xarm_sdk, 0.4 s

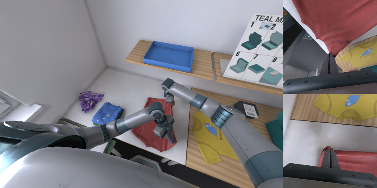R 651 -80 858, 15 -31 -94, -99 1 -16, 3. L 336 -104 917, -20 -52 -83, 93 -37 0, 3. Base. Head 18 52. Camera 127 23 1594, 58 19 -79, 31 -95 0
right.set_servo_cartesian([651.2, -80.4, 857.9, -170.5, -17.9, -93.3])
right.set_gripper_position(18)
left.set_servo_cartesian([336.3, -104.2, 916.5, 180.0, 33.7, 68.4])
left.set_gripper_position(19)
base.move(0.0, 0.0, 0.0)
head.move(18.1, 52.1)

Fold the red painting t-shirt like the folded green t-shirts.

right.set_servo_cartesian([652.5, -88.8, 845.5, -172.2, -17.1, -92.9])
right.set_gripper_position(0)
left.set_servo_cartesian([335.8, -116.4, 881.1, 180.1, 33.8, 69.2])
left.set_gripper_position(29)
